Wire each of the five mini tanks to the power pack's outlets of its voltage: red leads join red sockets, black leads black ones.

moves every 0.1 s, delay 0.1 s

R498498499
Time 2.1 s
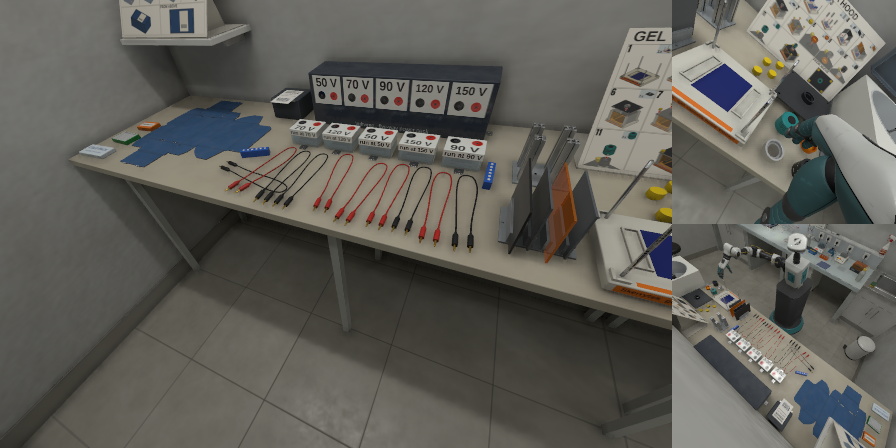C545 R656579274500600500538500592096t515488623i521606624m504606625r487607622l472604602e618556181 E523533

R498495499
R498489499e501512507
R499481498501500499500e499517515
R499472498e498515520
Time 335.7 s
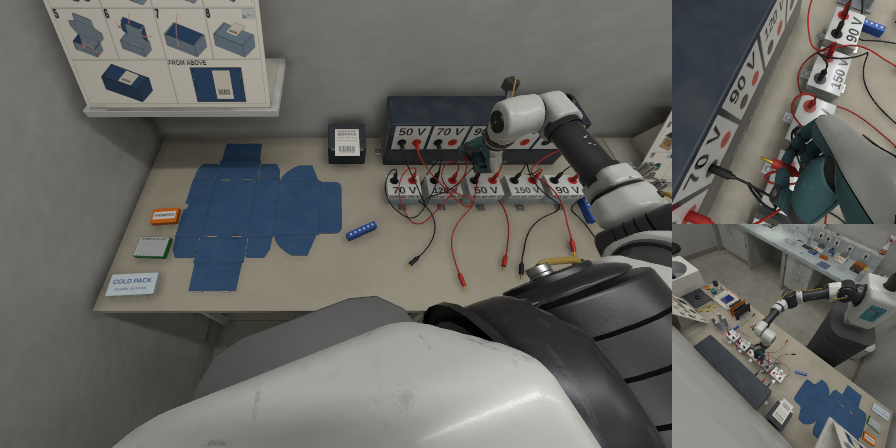C561 R587645384451579537585553499000t519536605i519556607m506546561r490544555l478543550e606586289 E480560

Rt501510494r500499500l500499501
hold
hold
hold
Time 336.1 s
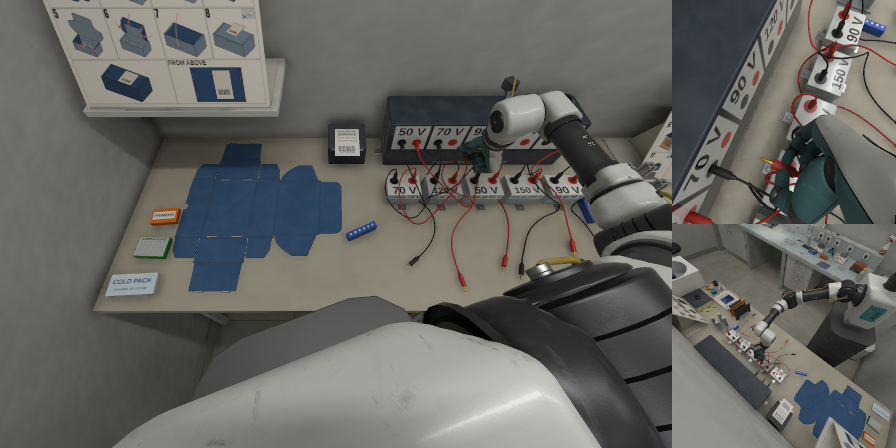C561 R587646384451579537585553499000t519536605i519556607m506545562r490543555l477542550e606586289 E480560

hold
hold
R499506508
R499514518500499500500
R498521527500498500500
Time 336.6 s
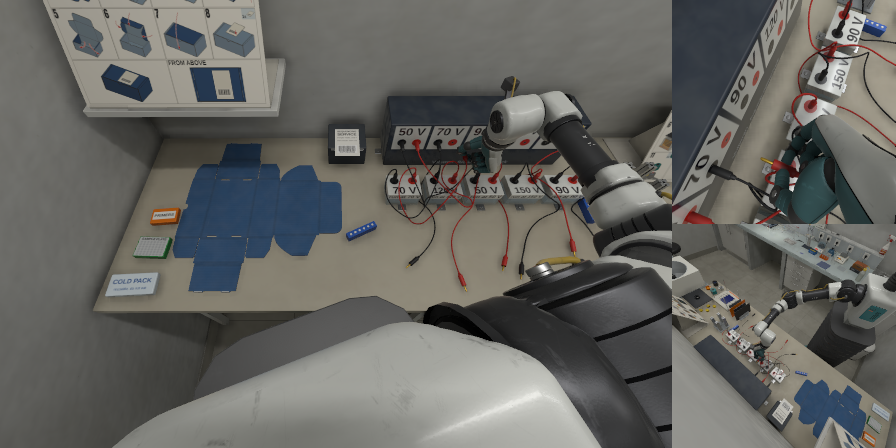C561 R587647386451579537585553499000t519536605i519556607m506545562r490543555l477542550e603590291 E480560

R498522530500497499500t501514492i504485489m500500501r500500501
R498518527t501517490i504483486
R498512521t502520488i505480484
R499505514t502523485i506478481
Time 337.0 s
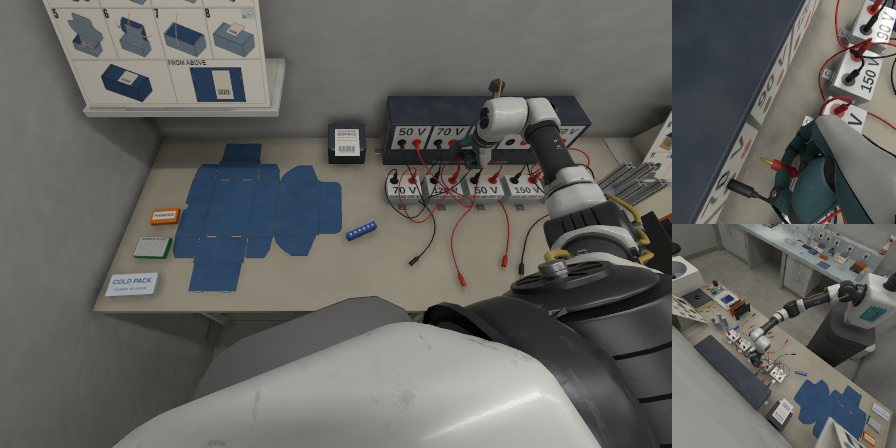C561 R587655396450579535585553502000t519536605i519556607m506545562r490543556l477542550e592596299 E480560

R499500508t502525483i506476479
R500498505t502522486i506478482
R500497505t501518489i504481485m500501498r499501498l500501499
Rt501513492i504484488
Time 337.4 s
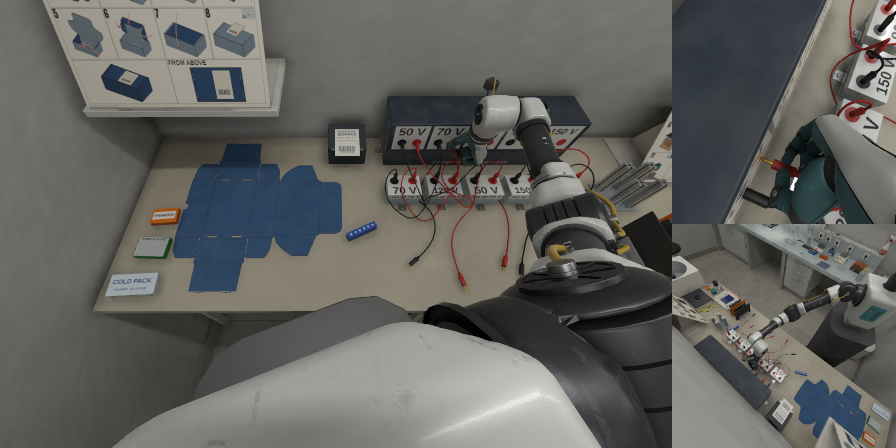C561 R587656400450579535585553502000t518536605i519556608m506545562r490543556l477542550e589596302 E480560

Rt502515492i504483487m500500499r500501499
Rt503518489i505481484m500499501r500500501l501500501
Rt503521487i505479482
Rt503523485i506477479l501499501
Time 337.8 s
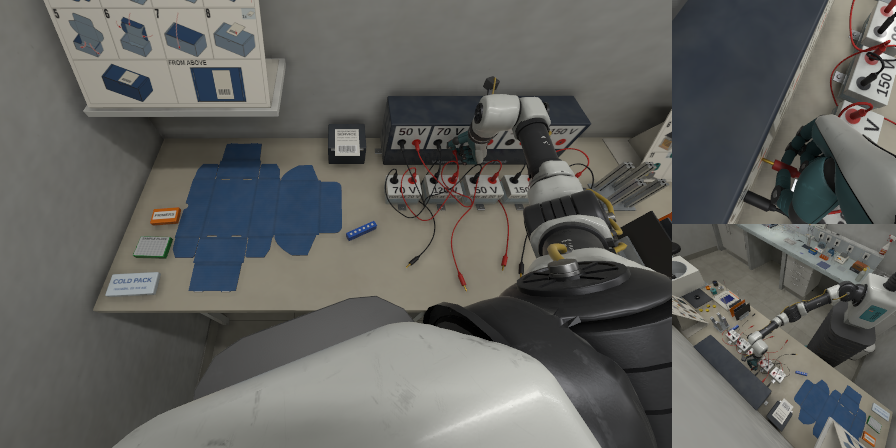C561 R587656401451579536585552502000t518536605i519556608m506545561r490544555l477543550e589596303 E480560

Rt504525482i507475476m500500501
hold
hold
hold
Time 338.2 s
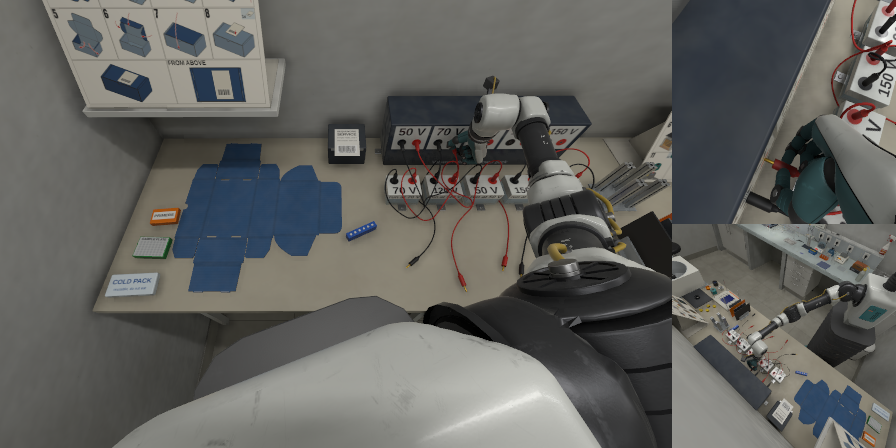C561 R587656400451579536585553501000t518537605i519556608m506545562r490544556l478542551e588596302 E480560

hold
hold
R499497504500501500500
R498497509499503500500
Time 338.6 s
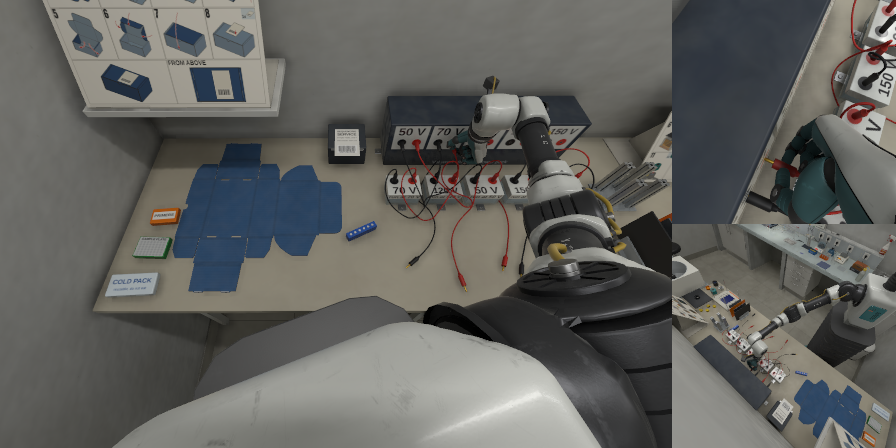C561 R587656401451579536585553501000t519537605i519556608m506545563r490544556l478542551e588596303 E480560

R498497511498504500500
R499496511497505500500
R499496511495508500500
R499496512495509500500
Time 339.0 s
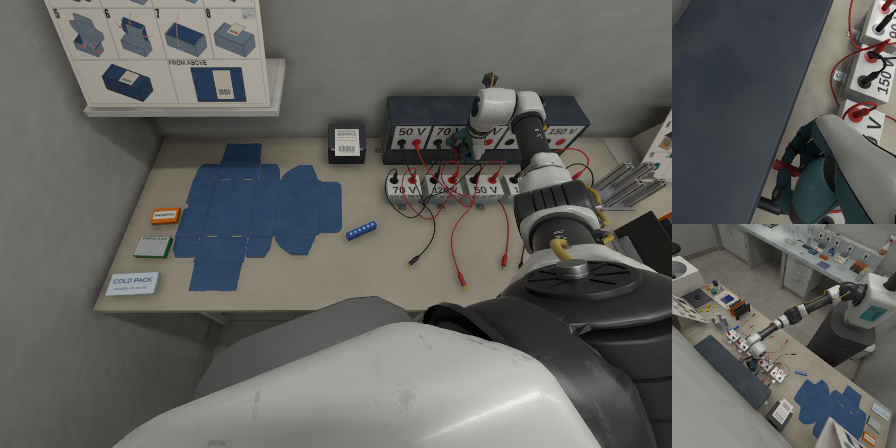C561 R587656404452580536585553495000t517537605i518557608m506545563r490544556l478542551e585595308 E480560

R499497510500501500500
R500498509506492500500t506525481i507474477
R500498508503496500500
R499499509497505499500
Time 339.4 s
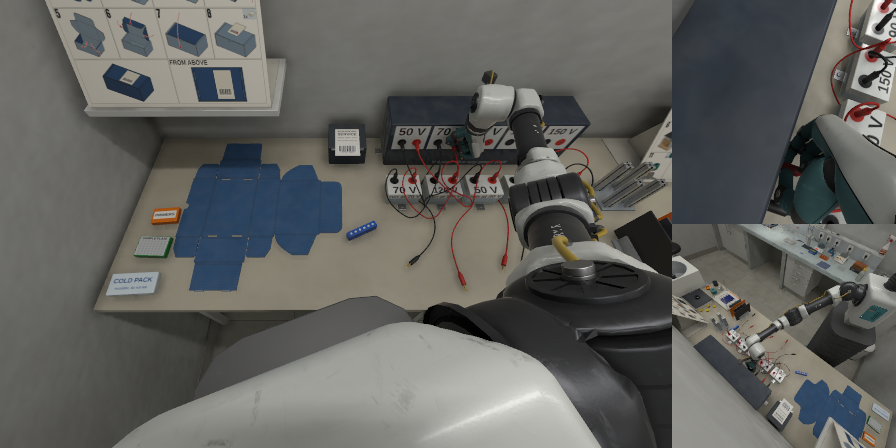C561 R587656406451580536584553496000t515538604i518557608m506545563r490544556l478542551e583594311 E480560

R499498509497506499500
R499498508501499499500
R500499507503496500500
hold
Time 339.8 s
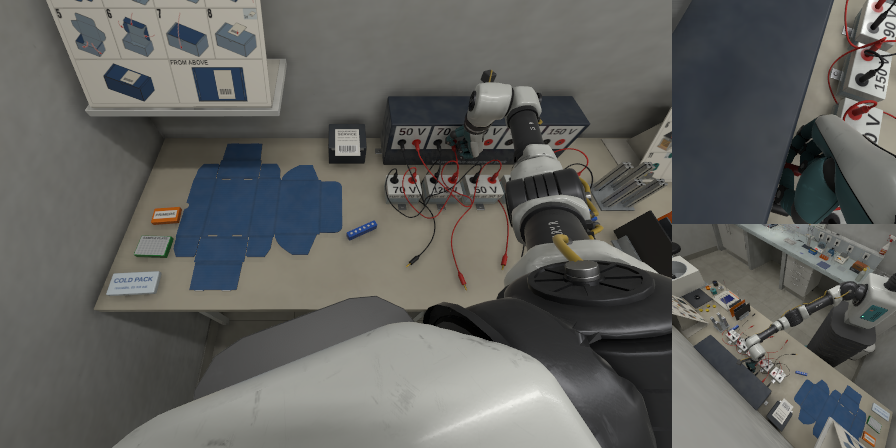C561 R587656406453581535585552491000t515538604i518558608m506545563r490544556l478542551e582593313 E480560

hold
hold
R499499503503496500500t504513492i504484490
R499499500506492500500t500499500i500499500
R499499499505492500500t500498500i500502500
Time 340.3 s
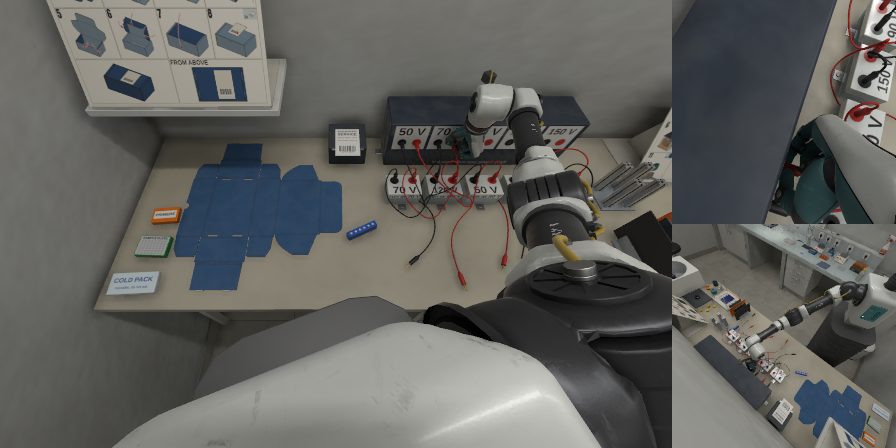C561 R587656406452580536585553496000t515537604i518557608m506545563r490544556l478542551e585594309 E480560

R499498498t499496501i499504500
R502490494t500494501i499506500m500499503r500499502l500499501
R507480488t502493502m500499506r500497504l501497503
R510470478t503497502m500500506r500498507l500499504
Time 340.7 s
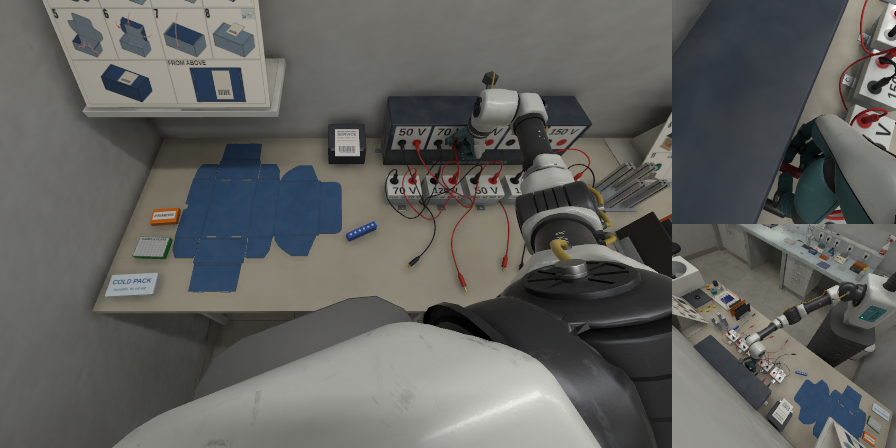C561 R587656404450579536585553502005t514533605i518562608m506545563r490543556l478541551e586595305 E480560

R510469471m500500506r500500504l501499503
R505478477i500499500m500500505r500500502l501500505
R502489488m500500502r500500502
Rm500500502l500500504
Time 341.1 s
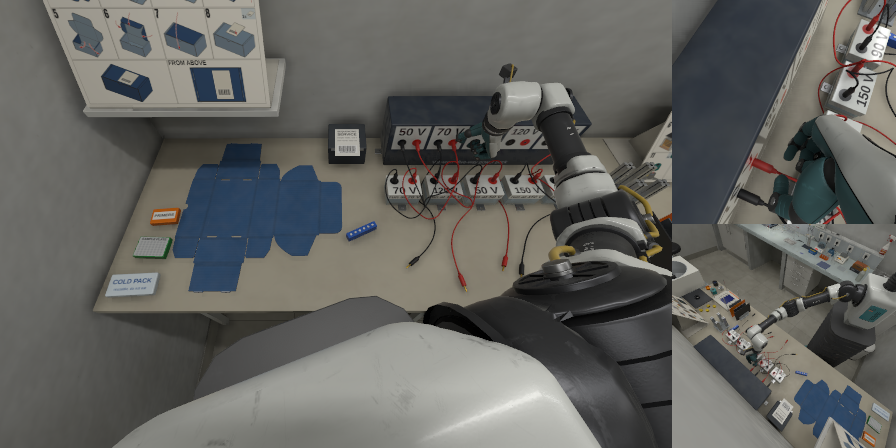C561 R591645396450579536585553502009t517530607i518564608m506544572r490541562l479539557e597591298 E480560

Rm500500502r500500502l500500502
Rr500500502
R497491497501497498500t499489500i499512499m500500501
R494478492503492494500t497482508i497522510r500499501
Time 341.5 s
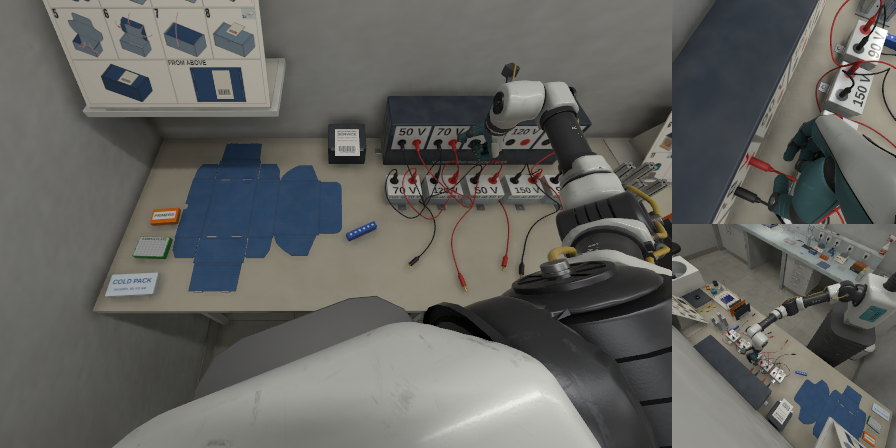C561 R591645395450579536585553502009t517530607i518564608m506544573r490541564l478539559e598591297 E480560

R486463487503488492500t496480512i498518511r500499501
R476452484502487495500i499511508
R467447485499489501500
R463446487497492507500t499498501
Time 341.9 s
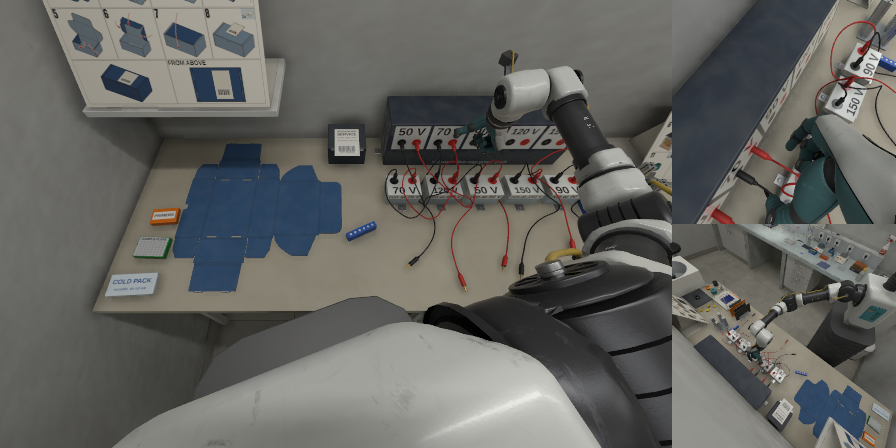C561 R585632391451581532587546516041t513509618i515585619m506544574r490540566l478539559e604583294 E480560

R464450490495495510500t501499500
R470458492495497511500t502500500
R479471494496498510500
R489484497
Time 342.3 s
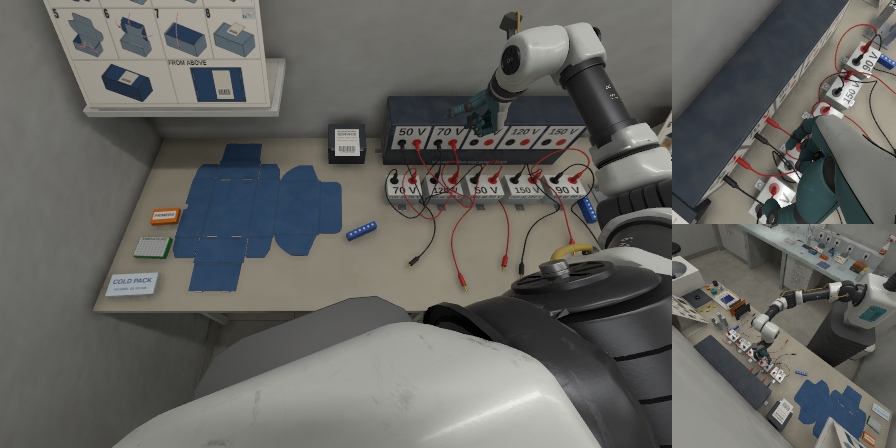C561 R573616388442577525581555519043t514507619i515586619m506544574r490540566l478539559e605580296 E480560

hold
hold
hold
hold
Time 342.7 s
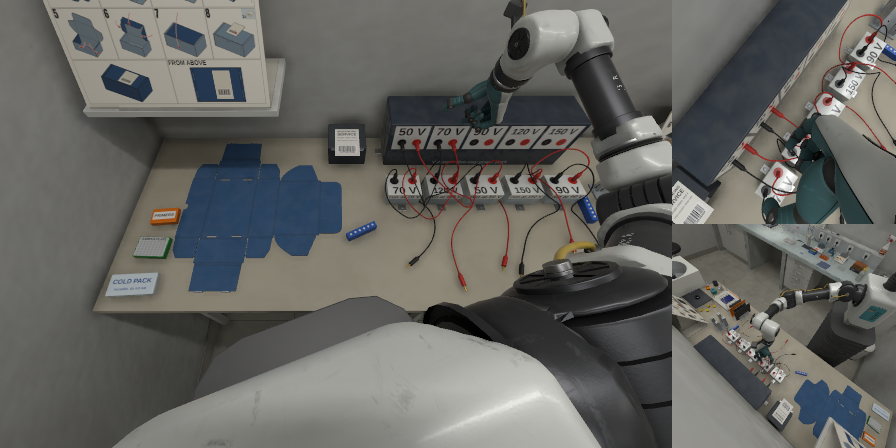C561 R571613387437575523578560518042t515508619i515586619m506544574r490540566l478539559e604579297 E480560

R498499500
R496499500501501501500
R495500502502501501500
R493501503503502502500
R492502504504502503500
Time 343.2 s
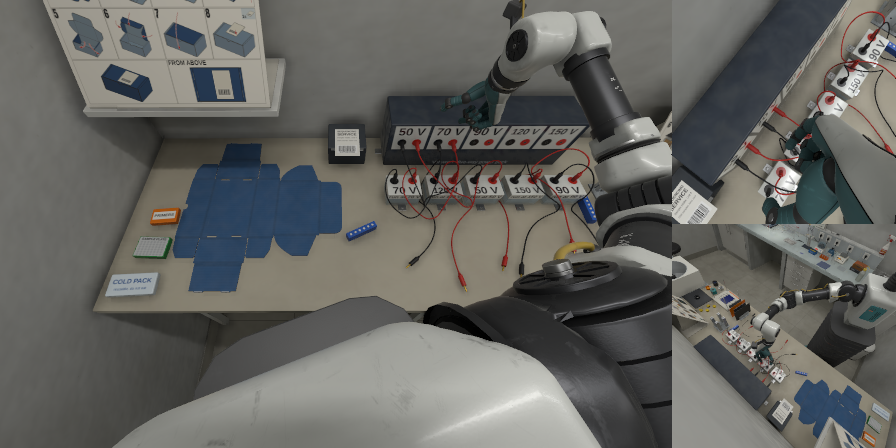C561 R569613388437573525577561518042t515508619i515586619m506544574r490540566l478539559e604580297 E480560

R490502505504502504500
R488502506505503505500
R486503507506503506500
R484503508507504507500
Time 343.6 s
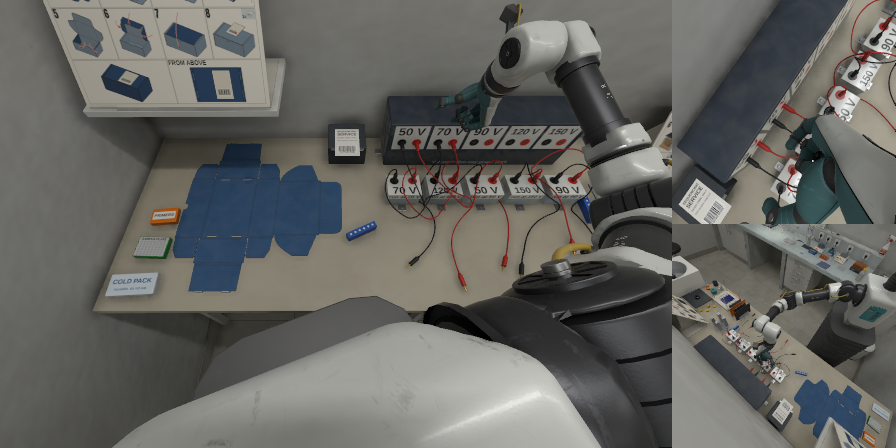C561 R566614390434568531575564519042t515508619i515586619m506544574r490540566l478539559e603582297 E480560

R482503508508504508500
R481503508508505509500
R480502508509505510500
R478501508509506511500
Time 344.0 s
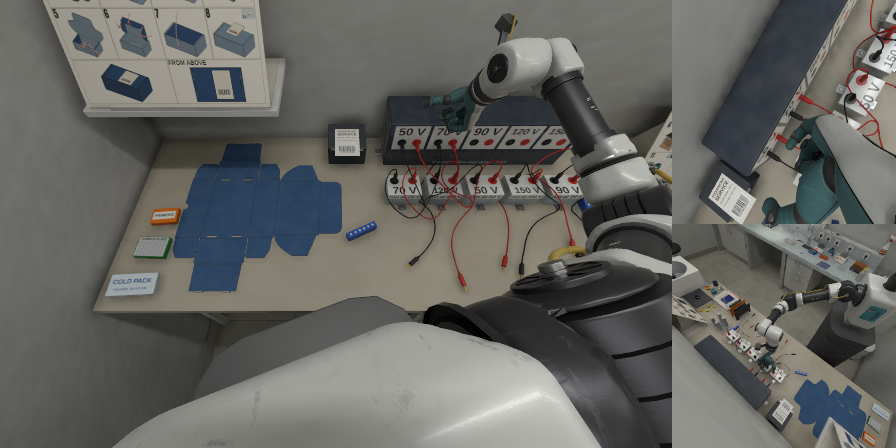C561 R559616395429556542568570522042t515508619i515586619m506544574r490540566l478539559e603586295 E480560

R477501508509506513500
R476500507509507515500
R476499506510507516500
R475497505510508518500
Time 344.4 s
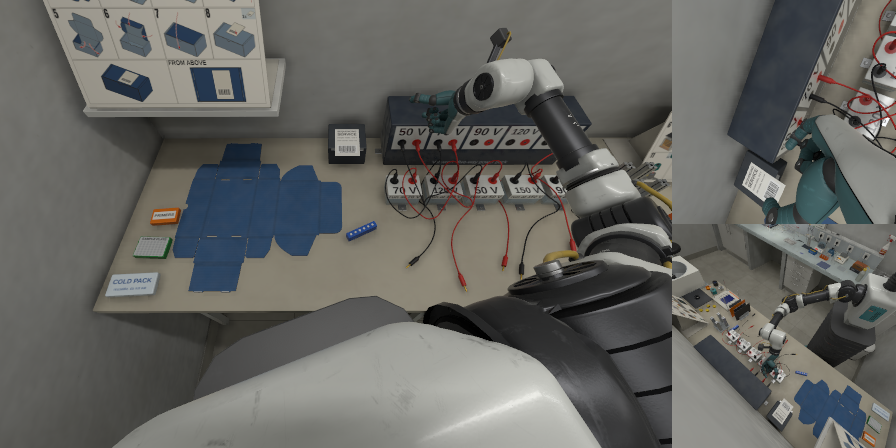C561 R551616398425540552558577525042t515508619i515586619m506544574r490540566l478539559e601589294 E480560

R476496504510508519500
R476494502510508521500
R478492500510508522500
R479491498509509524500
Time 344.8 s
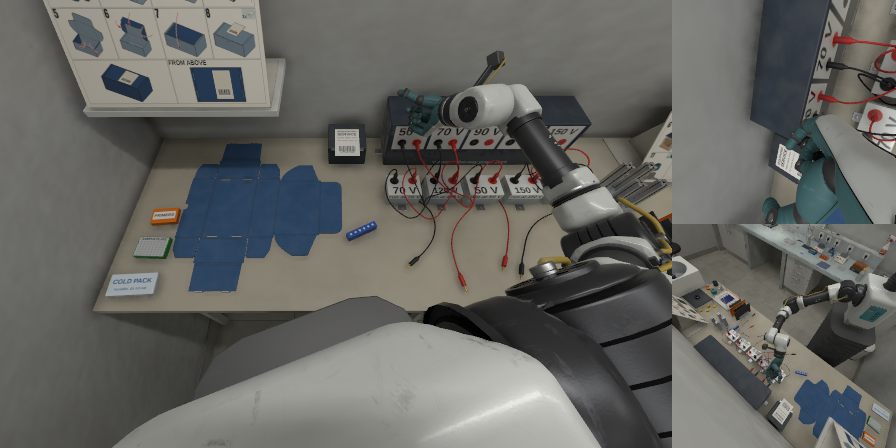C561 R541613400425509565538587532042t515508619i515586619m506544574r490540566l478539559e600595289 E480560

R481489496509509526500
R483487494509509528500
R486483492509509530500
R489473491508509534500
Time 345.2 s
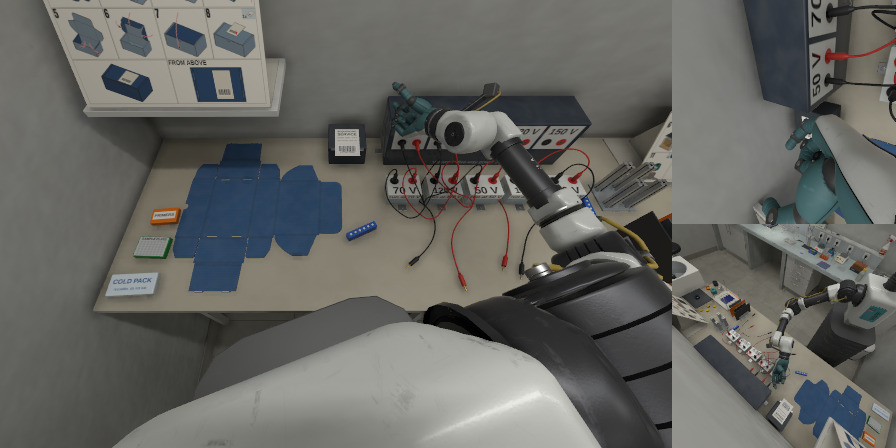C561 R536609399433480572514591538042t515508619i515586619m506544574r490540566l478539559e598599286 E480560

R495458493507508540500
R502444496505508545500
R511439500503507547500e500502498
R518440501502507547500
